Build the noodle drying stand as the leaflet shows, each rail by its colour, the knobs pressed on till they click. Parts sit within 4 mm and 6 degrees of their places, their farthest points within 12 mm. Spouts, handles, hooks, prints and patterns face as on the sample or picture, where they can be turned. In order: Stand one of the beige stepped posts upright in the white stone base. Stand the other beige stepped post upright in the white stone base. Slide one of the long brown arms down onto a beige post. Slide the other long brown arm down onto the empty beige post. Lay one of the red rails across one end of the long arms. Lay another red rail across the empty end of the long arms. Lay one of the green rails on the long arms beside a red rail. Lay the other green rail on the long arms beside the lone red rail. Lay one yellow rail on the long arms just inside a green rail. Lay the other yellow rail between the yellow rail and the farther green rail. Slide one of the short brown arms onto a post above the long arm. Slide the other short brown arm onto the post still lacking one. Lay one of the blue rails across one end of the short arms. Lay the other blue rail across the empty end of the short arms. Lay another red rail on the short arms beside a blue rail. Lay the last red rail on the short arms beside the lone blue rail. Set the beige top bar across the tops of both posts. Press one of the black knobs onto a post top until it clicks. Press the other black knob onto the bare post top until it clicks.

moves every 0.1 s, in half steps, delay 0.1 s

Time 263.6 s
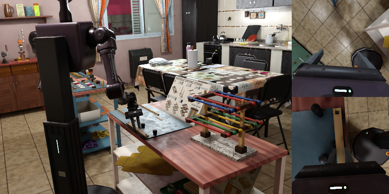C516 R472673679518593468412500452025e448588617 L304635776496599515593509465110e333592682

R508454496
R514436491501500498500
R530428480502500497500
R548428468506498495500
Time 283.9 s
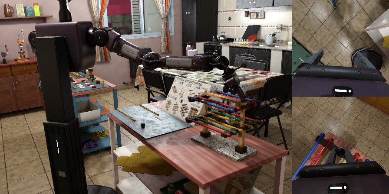C516 R614600584549585480464499407028e501551619 L304635776497599515593508465110e333592682

hold
hold
R493516500
R493502500
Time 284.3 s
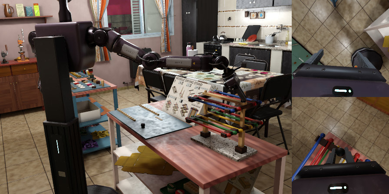C516 R614600584550585480464499407028e501551619 L304635776497599515593508465110e333592682

R497494498
R497490498
hold
hold
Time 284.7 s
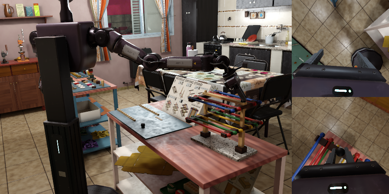C516 R614600584547586481464499407028e501552619 L305634776496599515593509465110e333592682

hold
hold
hold
R497496500500500497500
R497502500499500494500
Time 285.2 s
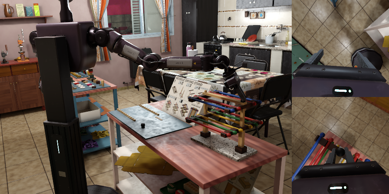C516 R614600584548586481464499407028e500552619 L305634776496599515593509465110e333592683

R497502500
R496500499500500497500
hold
hold
